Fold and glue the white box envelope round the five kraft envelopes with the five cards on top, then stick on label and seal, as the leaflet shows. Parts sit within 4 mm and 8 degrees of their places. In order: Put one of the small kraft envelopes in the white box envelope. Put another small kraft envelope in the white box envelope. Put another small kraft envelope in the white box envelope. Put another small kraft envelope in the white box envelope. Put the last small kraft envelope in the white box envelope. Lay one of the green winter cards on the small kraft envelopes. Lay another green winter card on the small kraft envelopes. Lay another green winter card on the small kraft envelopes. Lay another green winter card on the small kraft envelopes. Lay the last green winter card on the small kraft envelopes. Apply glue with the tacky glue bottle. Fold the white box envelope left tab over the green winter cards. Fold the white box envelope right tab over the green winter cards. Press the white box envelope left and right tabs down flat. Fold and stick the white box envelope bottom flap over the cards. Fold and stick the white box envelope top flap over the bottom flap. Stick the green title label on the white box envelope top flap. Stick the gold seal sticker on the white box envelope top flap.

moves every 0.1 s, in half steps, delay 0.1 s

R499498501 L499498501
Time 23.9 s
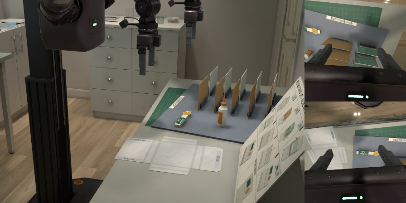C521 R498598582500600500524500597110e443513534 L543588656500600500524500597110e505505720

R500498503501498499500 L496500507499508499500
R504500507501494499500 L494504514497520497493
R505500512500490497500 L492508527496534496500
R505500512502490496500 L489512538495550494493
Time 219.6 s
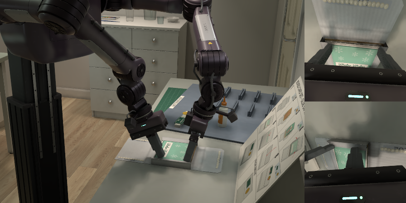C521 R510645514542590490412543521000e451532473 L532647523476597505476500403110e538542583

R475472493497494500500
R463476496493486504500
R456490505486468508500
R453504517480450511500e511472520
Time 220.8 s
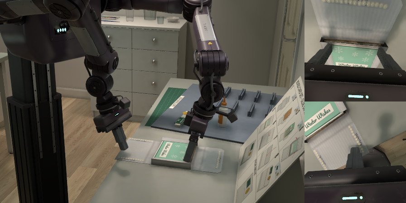C521 R480645524532594492444513418000e453524477 L532647523476597505476499403110e538542583

R458518520486450508500e504530499
R470524514490464507500e499542490
R481532506493478504500e495548488
R490534504496490501500e495550488
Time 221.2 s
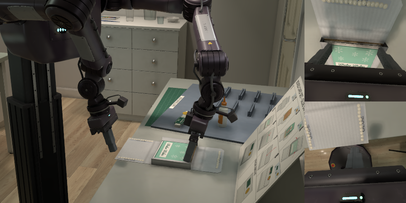C521 R472650528529595493474501403000e454530477 L532647523476597505476499403110e538542583

R496520501e495532488
Re497510494
R499500499
hold
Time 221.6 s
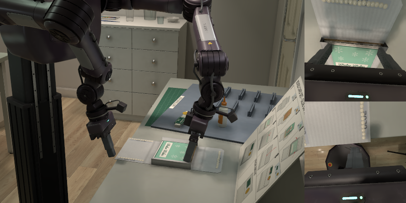C521 R471654528529595493476500403000e453537476 L532647523476597505476499403110e538542583

R500500500
R509500497 L498512504
R517500495
R516498496 L500512506
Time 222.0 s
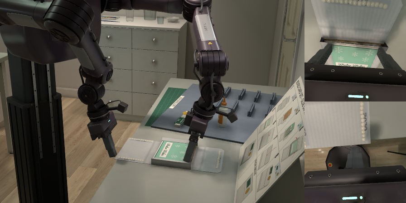C521 R473654528529595493476500403000e453537476 L532647523476597505476499403110e538542583

R507496499
R503492500500500494500
R503488500498500489500
R503486500496500484500
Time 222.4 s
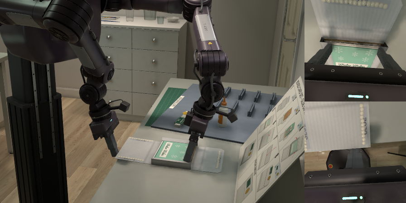C521 R474652527531595493476500403000e453536476 L532647523476597505476499403110e538542583

R503486500496500484500
R504484499496500487500
R506482497497500491500
R509480497499500499500
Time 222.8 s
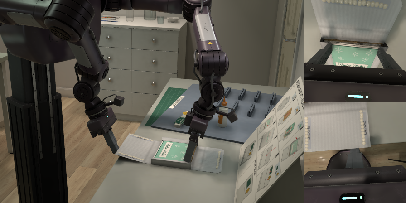C521 R475649527541591490476500403000e454536476 L532647523476597505476499403110e538542583

R513474496501500504500
R521468497504500502500
R526462495506500495500
R533460494506500492500 L497512506
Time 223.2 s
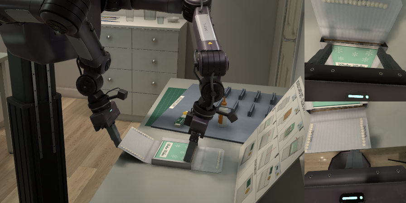C521 R478643526541591492476502403000e452532474 L532647523476597505476499403110e538542583

R540462493506500492500e484464485
R546466490505500490500e484472485
R548472490505500490500e482480484
R553480489506502492500e484486485
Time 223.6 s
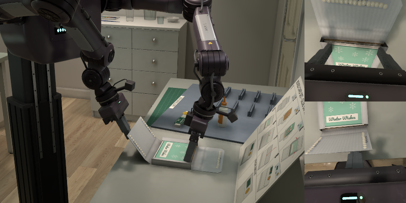C521 R488635525547588495477507403000e449525471 L532647523476597505476499403110e538542583

R550488489506500492500
R536494491503500492500
hold
R499498501
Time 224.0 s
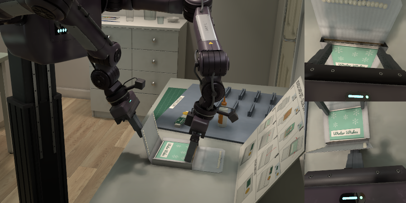C521 R496633523551586498477511403000e446523468 L532647523476597505477499403110e538542583

hold
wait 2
L493508507
L493506507
L493504507
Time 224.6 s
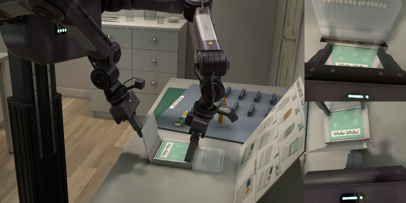C521 R496633523552586498477511403000e446523468 L532647523477597505477499403110e538542584

L493502507
hold
hold
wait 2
L496502507
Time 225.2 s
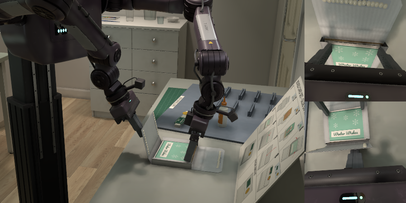C521 R496633523552586498477511403000e446523468 L532646523476597505477499403110e538542584

hold
hold
hold
hold
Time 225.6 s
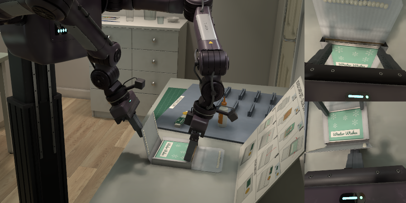C521 R496633523552586498477511403000e446523468 L532646524476597505477499403110e539542584

hold
R521504497503500497500 L496506504
R546508493506502495500 L496508504
R551508491506502495500 L496510504
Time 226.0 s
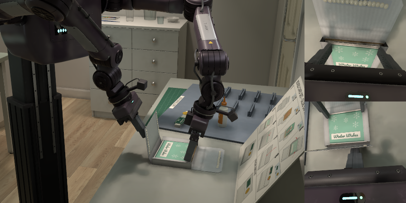C521 R500633522553585499477513404000e446524468 L532646524476597505477499403110e538542584

R546508490506500497500 L496512504
R539514491507498499500
R534520493509500497500
R529524493e500532494
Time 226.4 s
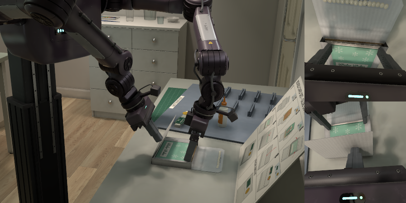C521 R510636521554584503477518404000e446527467 L532647524476597505477499403110e538542584

R521524494e500538494
R513524496e500532497
R509522497e501524501
R504518499e499524499
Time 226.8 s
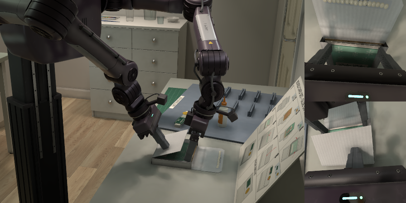C521 R514642520555583504477520405000e446533466 L532647524476597505477499403110e538542584

R501514499e497522494
R500510500e495520491
R500510500e493524496
R499512501
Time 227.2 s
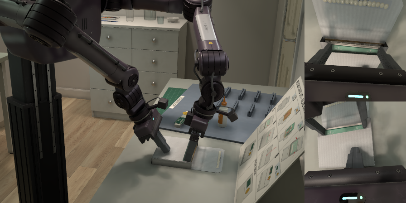C521 R515644519555583504477520405000e445538466 L532647524476597505477499403110e538542584

R497516500
hold
hold
L496504501
L497500500
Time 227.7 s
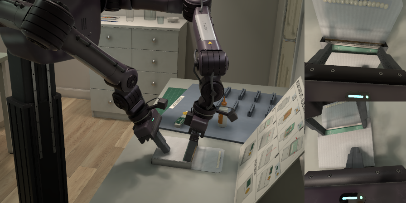C521 R515644519556583504477520405000e444539465 L532647524477597505477499403110e538542584

L496498498
L496496498
L496496498
L497496500
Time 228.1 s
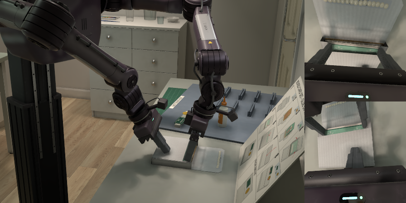C521 R515644519556583504477520405000e444539465 L532646524476597506477500403110e538542584

L499496501
L499496501
L499496501
L501492501
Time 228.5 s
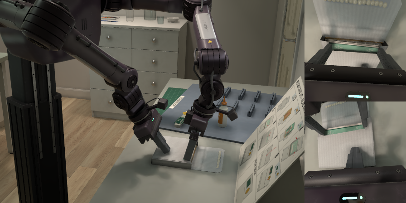C521 R515644519556583504477520405000e444539465 L532645523476597506476500403110e538542584

L511478498
L519466494500494497493e499478499
L523472490503478494500e497486497
L523486490509458495483e498500489
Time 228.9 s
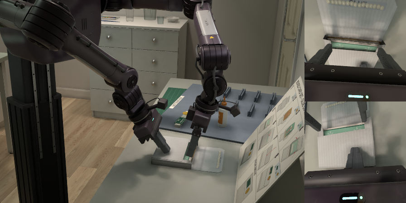C521 R515644519556583504477520405000e444539465 L534641523477597505478500402110e539539584

L522498488512440495500e498510486
L520504487513430491482
L519506488513426491500
L519506488513424491490
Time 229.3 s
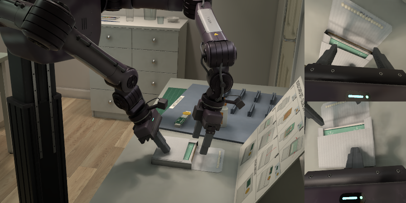C521 R515644519556583504477520405000e444539465 L539640520480598504520508402082e538540583

L520506487513424491500
L519506485512424492489e494510479
L520506487512424492500e491506481
L522504488509422492490e495498483
